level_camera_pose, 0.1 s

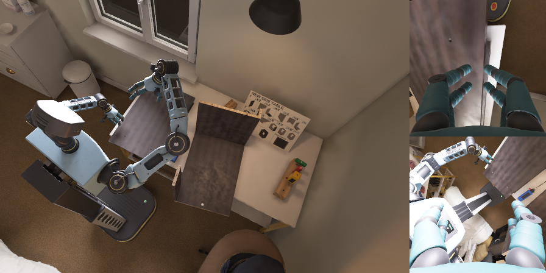R -187 1060 662, -50 86 -7, 83 50 23, 112, tips 18 -66 131, 19 66 131, -19 66 131, -19 -66 131. L -447 1639 811, 31 94 -16, -85 34 41, 20, tips 18 18 132, 19 -19 131, -19 -19 131, -19 19 131. Base. Camera 2448, 7 91 40, 100 -8 0
R453765415450586493583550523112t500500500i500500500m500500500r500500500 L388910453531594484415534541020t500500500i500500500m500500500r500500500 B500500500

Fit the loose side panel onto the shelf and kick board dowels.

R460766419479598495598521499112 L388910453531594485415534541020i500501500m500501500
